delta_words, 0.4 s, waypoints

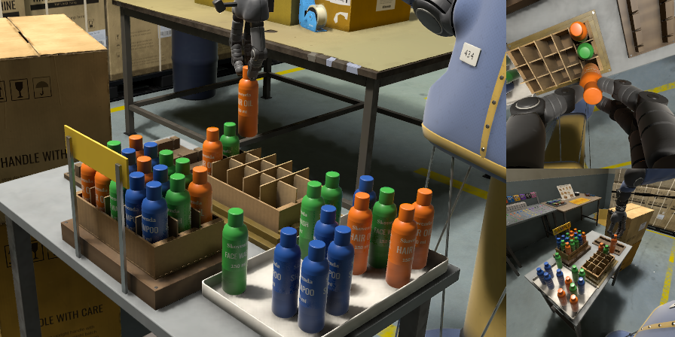R 5 409 1474, 0 100 1, -35 -1 94, 16, tips 0 -20 177, 15 18 178, -15 18 178. Base. Camera 706, 1 40 91, 100 -3 0

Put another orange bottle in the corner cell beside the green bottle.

R left 1 down 64 away 1 cw 3 tipleft 1 close 15t500509497i500492497m500493498 B500500500
